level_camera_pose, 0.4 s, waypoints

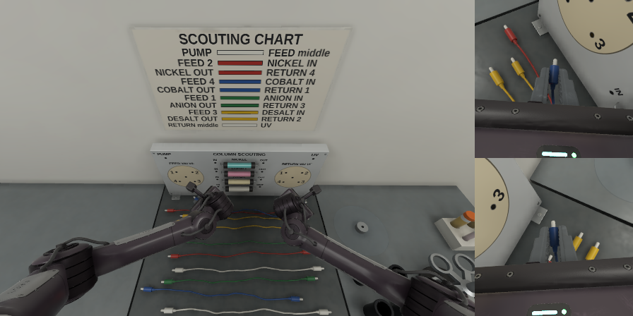R 247 700 392, 48 75 46, 55 14 -82, 13. L -147 693 404, -46 73 51, 61 -16 78, 13. Base. Head 0 48. Camera 778, 0 75 67, 100 0 0
R562675348548575546555514418013 L463673351454573551561484578013 B500500500 E500500

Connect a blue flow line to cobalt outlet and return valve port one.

R558663339525569569575531442001 L480659344487562577583465543000 E501500
